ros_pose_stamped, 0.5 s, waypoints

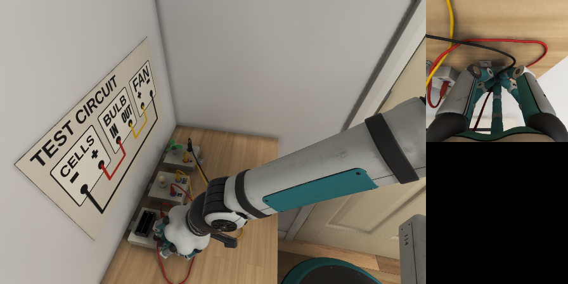R 655 192 901, 48 14 -86, 51 76 41, 14, tips 0 -16 146, 16 -3 145, 7 10 144, -10 14 145, -11 -4 144. Camera 464 326 1452, 33 -61 -72, -88 -47 -1
pose: {position: {x: 0.6545, y: 0.1922, z: 0.9008}, orientation: {x: 0.315, y: 0.912, z: 0.152, w: 0.213}}
gripper: {position: 0.0143}
thumb: {thumb_x: 0.0000, thumb_y: -0.0156, thumb_z: 0.1455}
index: {index_x: 0.0157, index_y: -0.0026, index_z: 0.1448}
middle: {middle_x: 0.0073, middle_y: 0.0103, middle_z: 0.1441}
ring: {ring_x: -0.0099, ring_y: 0.0141, ring_z: 0.1452}
little: {little_x: -0.0113, little_y: -0.0039, little_z: 0.1444}

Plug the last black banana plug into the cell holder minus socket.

pose: {position: {x: 0.6296, y: 0.1853, z: 0.9090}, orientation: {x: 0.325, y: 0.939, z: 0.065, w: 0.092}}
gripper: {position: 0.0000}
thumb: {thumb_x: 0.0000, thumb_y: -0.0072, thumb_z: 0.1412}
index: {index_x: 0.0028, index_y: -0.0008, index_z: 0.1384}
middle: {middle_x: 0.0010, middle_y: 0.0013, middle_z: 0.1387}
ring: {ring_x: -0.0022, ring_y: 0.0021, ring_z: 0.1382}
little: {little_x: -0.0006, little_y: -0.0001, little_z: 0.1380}
